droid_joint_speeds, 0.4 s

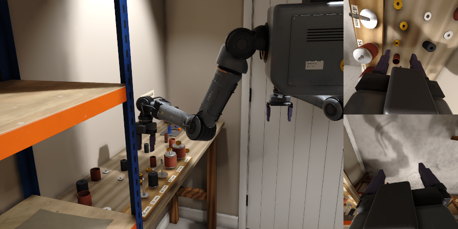R joints 30 -12 -31 74 21 -106 12, 535 8 181, 0 0 -100, 0 -100 0, 94. L joints -1 21 40 86 38 -107 85, 265 653 116, -12 3 -99, 25 97 0, 56. Torso joints 614. Base. Camera -1079 329 668, 95 14 -27, 13 -99 -4

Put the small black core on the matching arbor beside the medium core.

[0.00, 0.00, 0.00, 0.00, 0.00, 0.00, 0.00, 0.00, 0.36, 0.29, 0.18, -0.89, -0.59, 0.65, -0.70, 0.44, 0.000, 0.000, 0.000, 0.000]
